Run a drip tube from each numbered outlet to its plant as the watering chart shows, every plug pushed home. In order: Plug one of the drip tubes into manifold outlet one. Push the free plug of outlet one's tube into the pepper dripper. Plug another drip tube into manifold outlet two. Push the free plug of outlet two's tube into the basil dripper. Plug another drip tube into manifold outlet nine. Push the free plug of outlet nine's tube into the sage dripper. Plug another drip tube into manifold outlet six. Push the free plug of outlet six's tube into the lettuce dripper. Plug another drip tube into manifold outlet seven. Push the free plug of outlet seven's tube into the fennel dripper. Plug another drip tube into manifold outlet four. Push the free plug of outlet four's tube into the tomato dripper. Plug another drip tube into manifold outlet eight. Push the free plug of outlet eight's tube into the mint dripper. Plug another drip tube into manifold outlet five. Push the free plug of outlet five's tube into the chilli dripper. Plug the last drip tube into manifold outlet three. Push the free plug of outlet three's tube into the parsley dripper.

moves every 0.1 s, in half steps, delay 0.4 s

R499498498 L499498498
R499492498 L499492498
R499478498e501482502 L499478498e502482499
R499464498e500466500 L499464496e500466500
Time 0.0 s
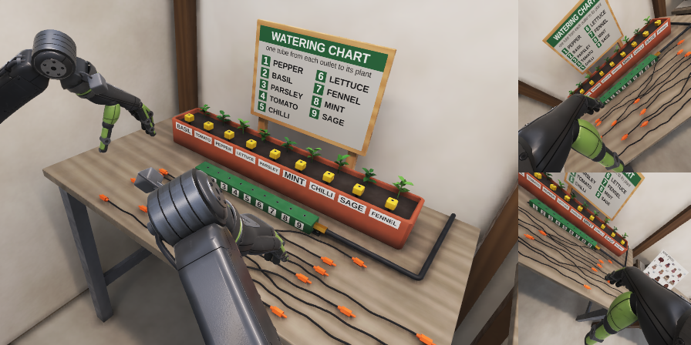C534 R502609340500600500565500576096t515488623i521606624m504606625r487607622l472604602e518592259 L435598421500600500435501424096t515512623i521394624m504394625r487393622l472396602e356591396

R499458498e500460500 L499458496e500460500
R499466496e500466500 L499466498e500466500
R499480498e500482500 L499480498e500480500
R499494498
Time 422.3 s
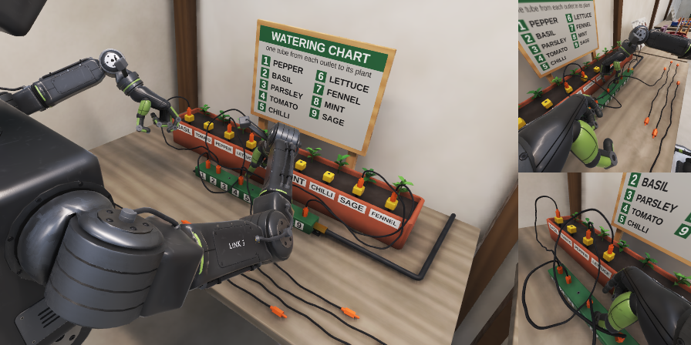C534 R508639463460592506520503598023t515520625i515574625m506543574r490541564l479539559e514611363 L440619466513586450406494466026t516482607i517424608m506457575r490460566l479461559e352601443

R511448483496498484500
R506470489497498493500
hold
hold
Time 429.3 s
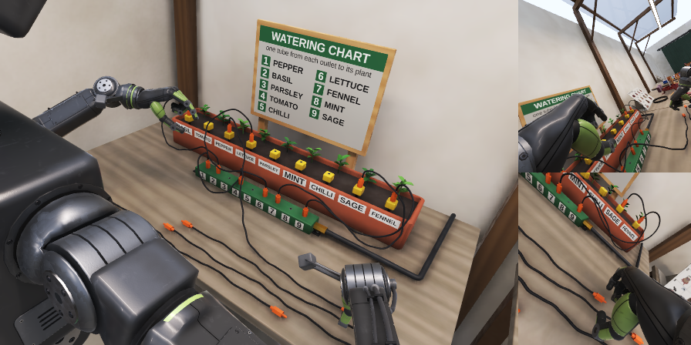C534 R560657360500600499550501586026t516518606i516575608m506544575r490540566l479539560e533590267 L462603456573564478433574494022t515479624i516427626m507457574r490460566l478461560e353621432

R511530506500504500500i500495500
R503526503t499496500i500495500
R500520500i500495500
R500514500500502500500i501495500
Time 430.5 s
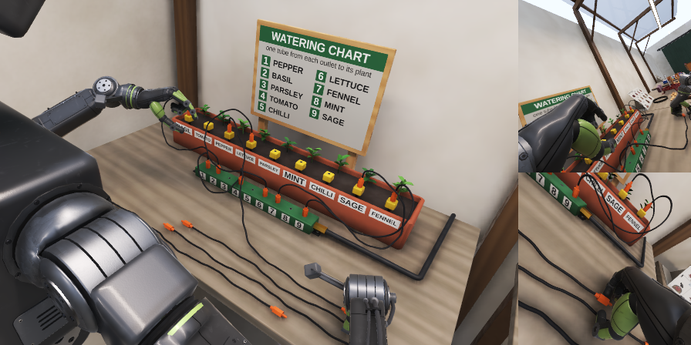C534 R565668363500600498553502585017t516520606i518558608m506544575r490540566l479539560e531604271 L461603456573564478433574494022t515479624i516427626m507457574r490460566l478461560e353621432

Ri501495499
Ri500496499
Rt500501500i500499499l500500499
Rt500505499i500498498m500500498r500500498l500500498
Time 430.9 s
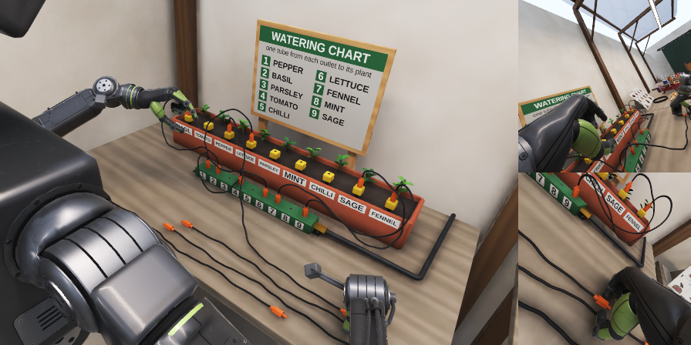C534 R565668363500600498553502585014t516520606i519553608m506544575r490540566l479539560e531604271 L461603456573564478433574494022t515479624i516427626m507457574r490460566l478461560e353621432

Rt500504501i500498500m500500499r499500500l500500499
Rt500500501i500499500
Rt501503500i501496498m500500499r500500499
Rt501506498i502493495m500500497r500500497l500500497
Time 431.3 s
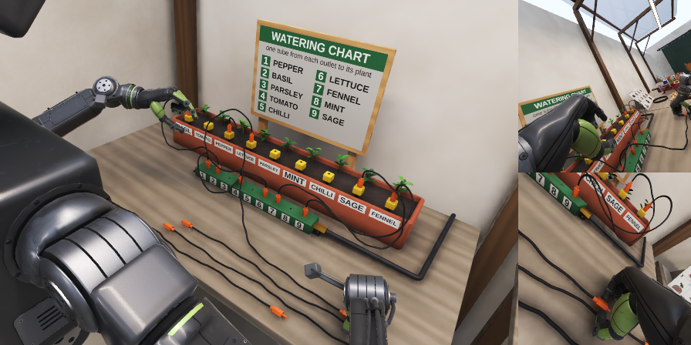C534 R565668362500600498553502585012t516520606i520549607m506544575r490540566l479539560e531604271 L461603456573564478433574494022t515479624i516427626m507457574r490460566l478461560e353621432

Rt501508498i502492495l501500497
Rm500500497r500500497
Rt501506498m500500497r500500497l501501498
Rt500506498m500500497l500500498 L500498500
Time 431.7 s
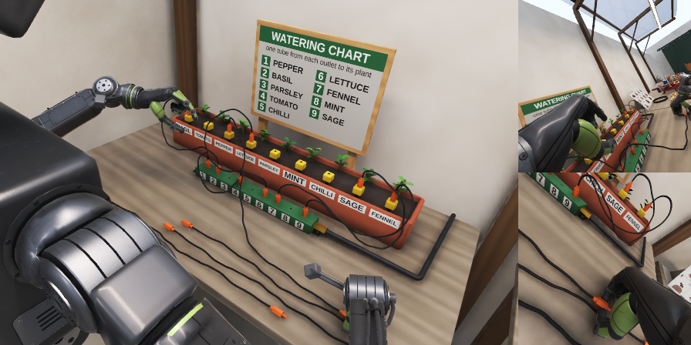C534 R565668362500600498553502585008t517523606i520548606m506544573r490540565l479539559e531604271 L461603456573564478433574494022t515479624i516427626m507457574r490460566l478461560e353621432

Rm500500497r500500497l500500498
Rm500500497r500501497l500500498
hold
Rt501505497m500500497r500501498l500501498
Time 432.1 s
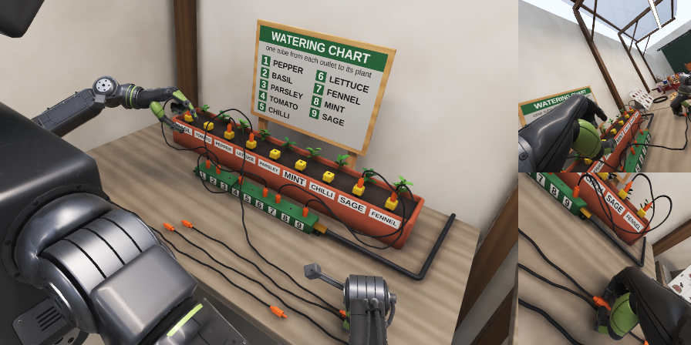C534 R565668362500600498553502585005t517526606i519549608m506544569r490540561l479540555e531604271 L461603456573564478433574494022t515479624i516427626m507457574r490460566l478461560e353621432

hold
Rm500501498r500501498
hold
R498500501m500501499l500501499
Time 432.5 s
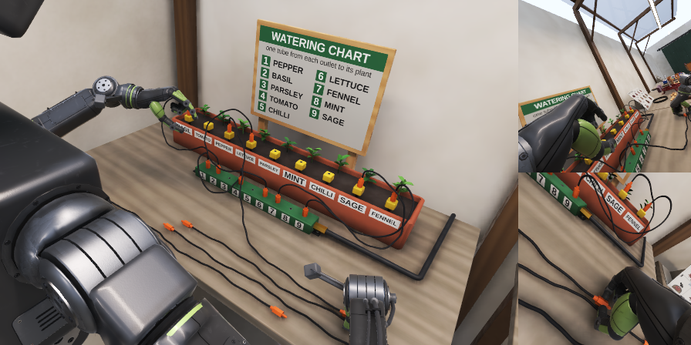C534 R565668362500600498553502585004t517528607i519550609m506544565r490541558l479540552e531604271 L461603456573564478433574494022t515479624i516427626m507457574r490460566l478461560e353621432

R496490501
R488472509501496502500r499501499l500501499
R479452517502492506500
R464434529502488510500
R451424539501484514500
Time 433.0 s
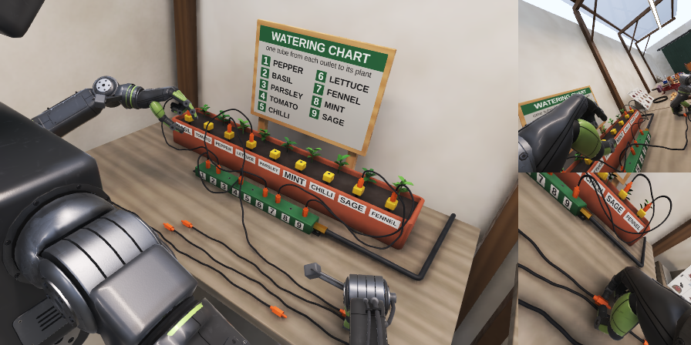C534 R565667362499600498553502585005t517528607i519551609m506545563r490542556l478541551e531603271 L461603456573564478433574494022t515479624i516427626m507457574r490460566l478461560e353621432

R445426545502482516500
R438432550503482518500
R432444557503480518500
R427456561503480518500
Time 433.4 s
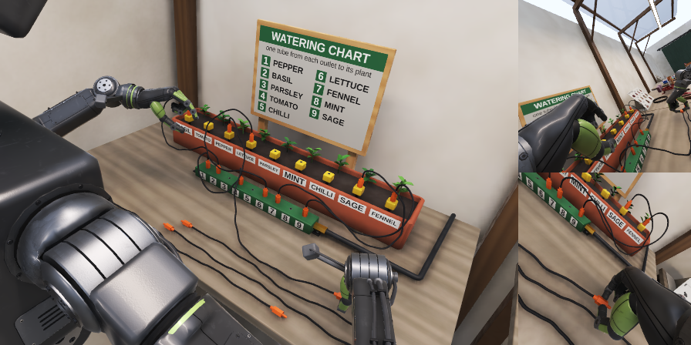C534 R558655369492600499545504589005t517528607i519551609m506545563r489542556l478542551e534601273 L462603456573564478433574494022t515479624i516427626m507457574r490460566l478461560e353621432

R422464565501482519500
R420466565501482519500
R420468565503482518500
R420470565503482518500
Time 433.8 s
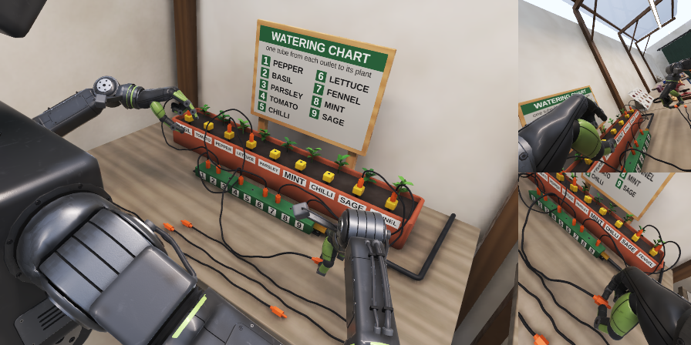C534 R543643381479598499531508595005t517528607i519551609m506545563r489542556l478542551e536607285 L462603456573564478433574494022t515479624i516427626m507457574r490460566l478461560e353621432

R421470567503482518500
R421468567503480518500
R420468565503480518500
R420470565504482516500
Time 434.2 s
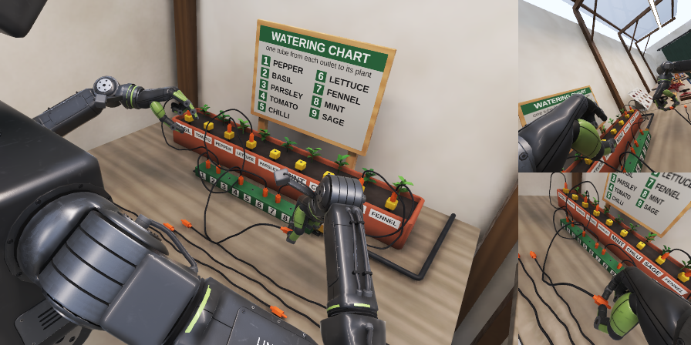C534 R525636396466594496517510598005t518528607i519551609m506545563r489542556l478542551e537614303 L461603456573564478433574494022t515479624i516427626m507457574r490460566l478461560e353621432

R420470565504482516500
R420470565503482518500
R420470565503482518500 L498498494
R420470565503482518500 L500500489
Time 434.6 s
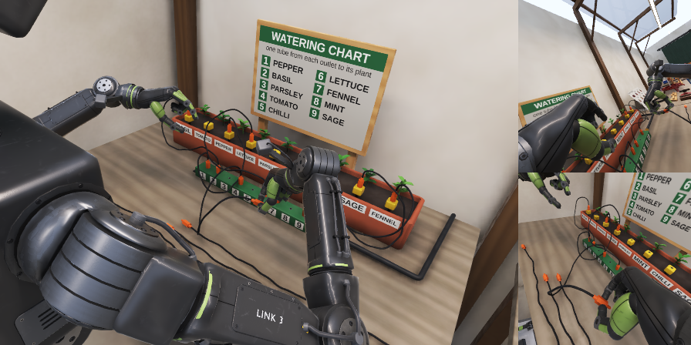C534 R508629411455589492501510600005t518528607i519551609m506545563r489542556l478542551e534617322 L461603456573564478433574494022t515479624i516427626m507457574r490460566l478461560e353621432

R420470565503482518500 L506502476
R424470564505482517500 L510502460
R433474554503486514500 L513504450
R448478542502490512500 L515506449
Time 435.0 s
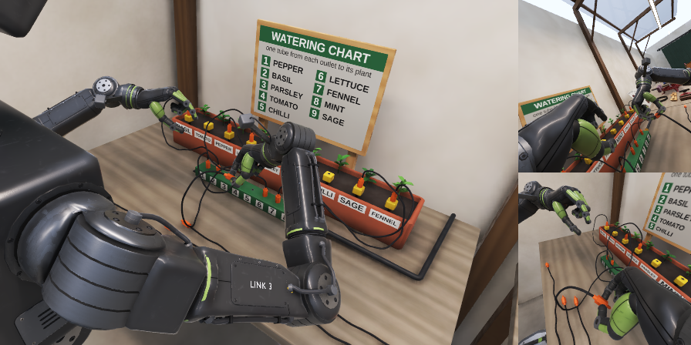C534 R490623426445582486485507599005t518528607i519551609m506545563r489542556l478542551e527616342 L461603456573564478433574494022t515479624i516427626m507457574r490460566l478461560e353621431

R468486523501494508500 L514508458
R487492510501496504500 L512504470
L508502482e498496501
Le499496503
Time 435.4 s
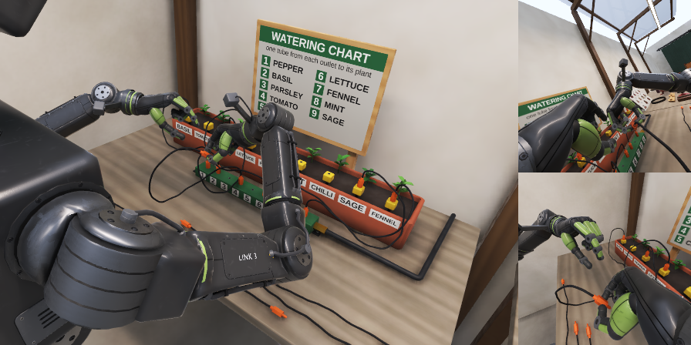C534 R475618438438576480473503596005t518528607i519551609m506545563r489542556l478542551e518613357 L464605447573564478433574494022t515479624i516427626m507457574r490460566l478461560e351623429

hold
hold
hold
hold
